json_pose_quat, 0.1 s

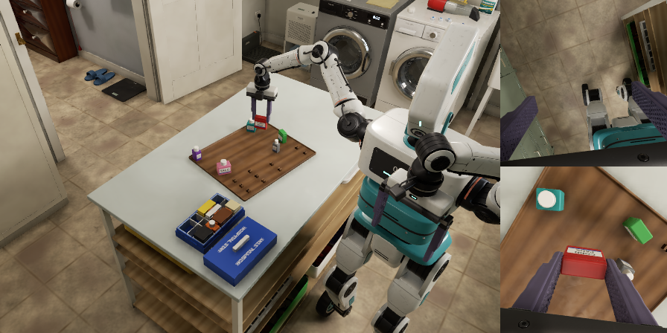R -16 -758 147, -1 0 -100, -47 88 0, 56. L 412 156 483, 0 0 -100, 0 -100 0, 128. Base. Camera 1109 378 1259, -51 -55 -66, -74 67 1
{"right": {"position": [-0.016, -0.758, 0.147], "rotation": [0.005, 0.241, -0.971, 0.001], "gripper": 0.056}, "left": {"position": [0.412, 0.156, 0.483], "rotation": [0.000, -1.000, -0.001, 0.000], "gripper": 0.128}, "base": [0.000, 0.000, 0.000]}

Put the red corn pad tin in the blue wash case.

{"right": {"position": [0.039, -0.735, 0.147], "rotation": [-0.001, 0.295, -0.955, -0.001], "gripper": 0.046}}
